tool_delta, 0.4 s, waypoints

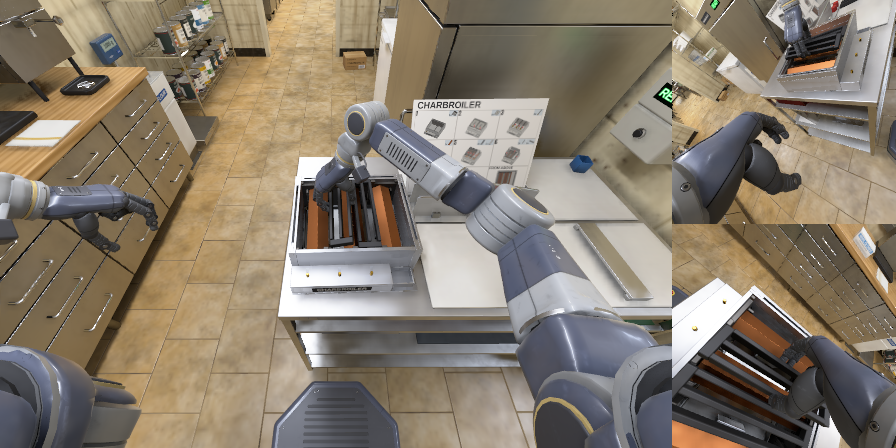R 10 497 454, 28 96 6, -96 28 -1, 49, tips 15 16 124, 23 80 125, 7 80 125, -10 43 56, -22 42 51. L -402 410 292, 1 100 -1, -65 0 -76, 56, tips 15 -11 125, 24 -82 125, 6 -82 125, -10 -40 66, -21 -39 60. Base. Head 0 52. Camera 647, 0 79 61, 100 0 0

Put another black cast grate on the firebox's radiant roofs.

R506502503500502499485t505547482i498474494m499475492r500500500l501500500 L500500500500500500499t500500500i500501500m500500500r500500500l500500500 B500500500
